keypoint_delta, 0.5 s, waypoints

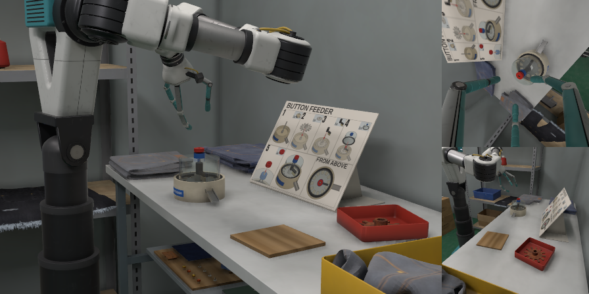R -82 210 1720, 21 78 59, -91 38 -18, 79, tips 0 -46 200, 40 23 200, -40 23 200. Base. Camera 467, 0 17 98, 100 0 0

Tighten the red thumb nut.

R499496484494482520502494512i500500500m500500500 B500500500
